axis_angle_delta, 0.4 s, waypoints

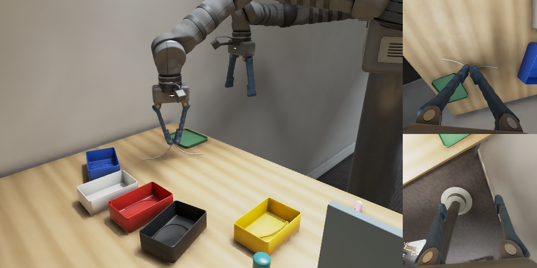R 473 135 944, 0 0 -100, 80 -60 0, 124. L 572 442 857, 0 0 -100, 81 59 0, 4. Camera 130 1172 1233, 40 -83 -39, -91 -42 -2

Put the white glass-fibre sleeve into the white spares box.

right position: 0.0 0.0 0.0
left position: 0.0 0.0 4.8; rotation: -0.15 0.93 0.32 0.4; gripper: 0.7
